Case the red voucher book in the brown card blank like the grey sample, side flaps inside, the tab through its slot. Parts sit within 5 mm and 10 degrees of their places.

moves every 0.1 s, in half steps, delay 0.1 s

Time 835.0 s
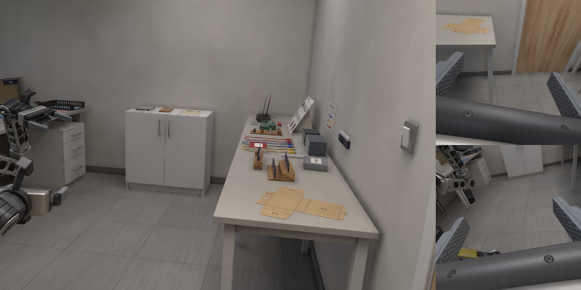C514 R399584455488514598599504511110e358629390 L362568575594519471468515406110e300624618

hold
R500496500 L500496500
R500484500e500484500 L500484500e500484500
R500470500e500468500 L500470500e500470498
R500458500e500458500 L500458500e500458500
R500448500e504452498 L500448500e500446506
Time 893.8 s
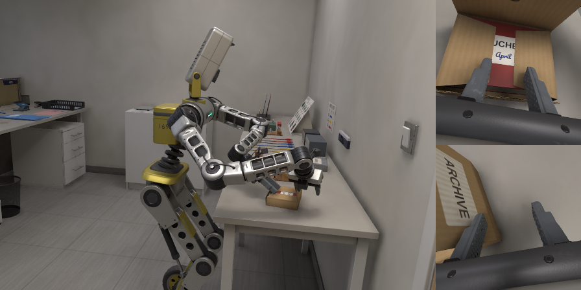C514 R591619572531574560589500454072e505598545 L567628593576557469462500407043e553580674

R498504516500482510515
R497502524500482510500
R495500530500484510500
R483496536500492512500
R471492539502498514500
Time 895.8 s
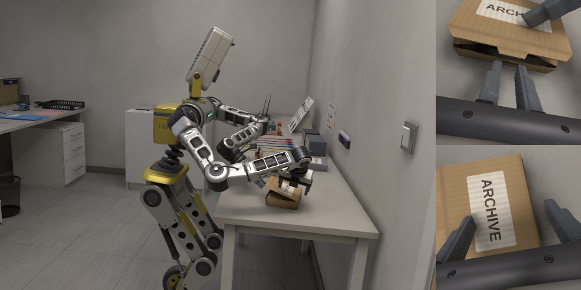C514 R580624586508577564594515469090e506601547 L552626599572565476469500405004e552577671

R496520500 L494506502504500508500
R494514502 L502506500
R490510504 L504506500502500502500
R490506504
R492504502 L502500498
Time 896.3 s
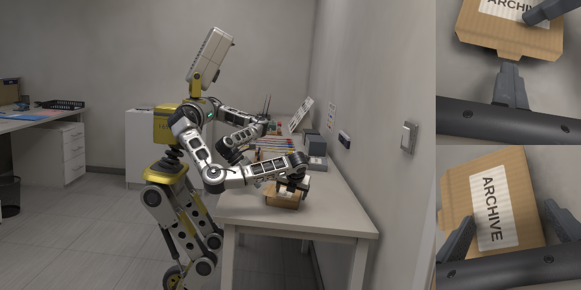C514 R577629587508577564594515469090e503603547 L550627600567571478469500405000e552578671

R496506500
R498510500 L500500500
hold
hold
hold
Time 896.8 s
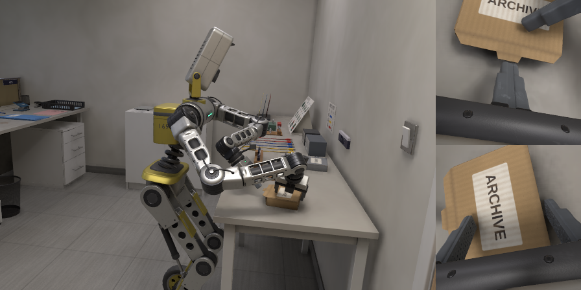C514 R577629587508576564594516469090e502604547 L550627600567571478469500405000e552578671

L510506496
L520510495
L516514496
L508514498
L502512498
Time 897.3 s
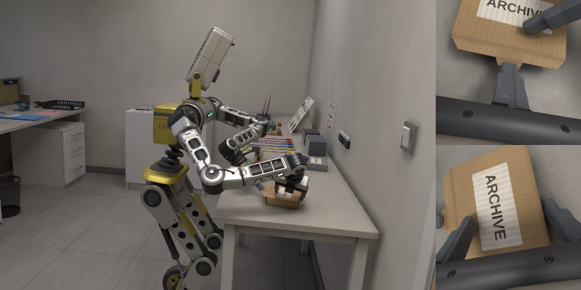C514 R577629587508576564594516469090e502604547 L553630599567571478469501405000e552579672

L502510498
L504510498
L504510498
L506510498498500500500
L506512498498500498500
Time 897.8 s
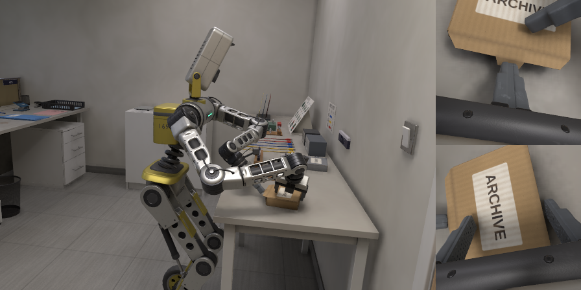C514 R577629587508576564594516469090e502604547 L553632599568570478469500405000e552581672

R498510500 L510510496498500494500
L512506496498500492500
R498512500 L512502496498498492500
L512498496496498490500
L506494498496500490500
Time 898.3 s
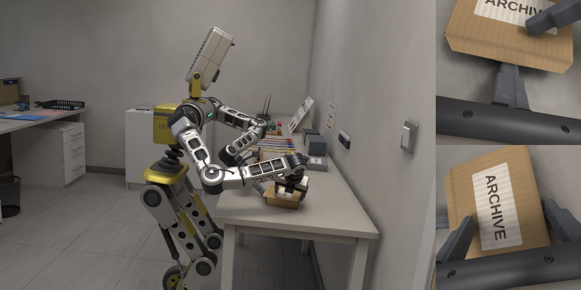C514 R577629587508576564594516469090e502604547 L555634598572565477470500405000e551581671

L502490498498500492500
L502490498498500496500
L502490498
L504488498500500498500
L504488498502500500500
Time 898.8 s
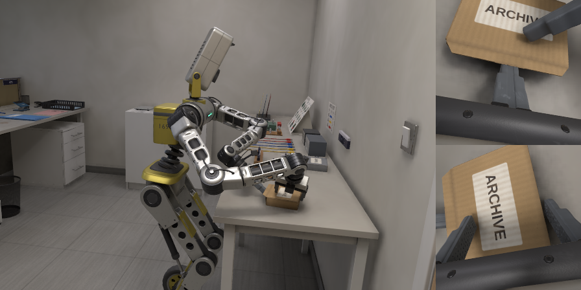C514 R577629587508576565594516469090e502604547 L556631598575562476469500405000e551580671

L496494500502500508500
L488500504506500518500
R498508500 L484498506507500524500
R498506500 L486492504509500528500
R500502500 L496488500509502530500
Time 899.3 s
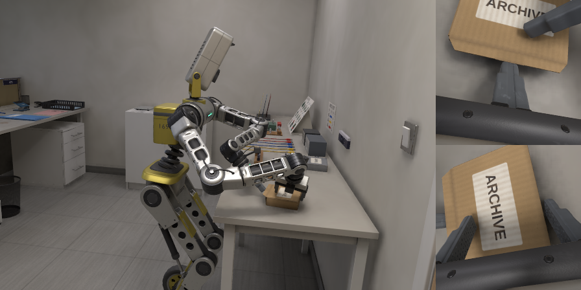C514 R577629587508576564594516469090e502604547 L553630599563575480470500405000e553580673

R500498500 L508488496509502528500
L510502498507500522500
L506516498506498516500
L504518498
R500500500 L504514498500500502500
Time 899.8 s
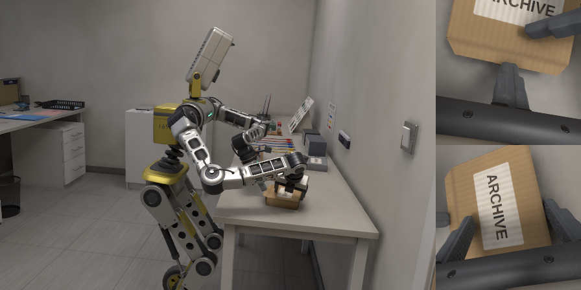C514 R577629587508577564594516469090e502604547 L555631598548587485470500405000e553580674

L504512498
L506510498
L506510498
L508508498
R498502502 L508510498502500502500
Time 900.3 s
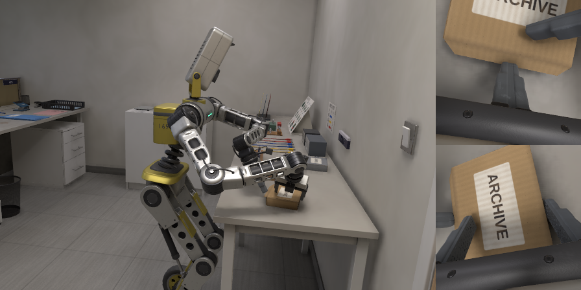C514 R577629587508577564594515469091e502603547 L556632598548587484469500405000e553580674

L510510496502500504500
R496504502 L510510496502500506500
R496506502 L510510496502500508500
R496508502 L510508496502500508500
R494510502 L512504498502500506500
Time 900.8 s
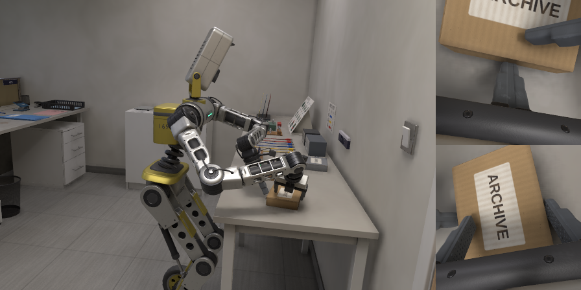C514 R576629587509577564594514469091e501604546 L557633597542590486469500405000e553581674

R494512502 L512502498502500504500
L514500498
L514500496
L516500498
hold
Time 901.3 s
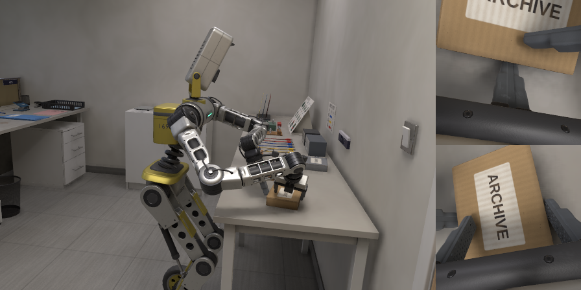C514 R576629587510576564594514469091e501604546 L557634597539591487468500405000e553581674

R492512504
L514500498
hold
R494512504 L512500500
R498510502 L496494506498502494500
R504504500 L480484509498508494500
R510486496496506502500 L476456507498514496500
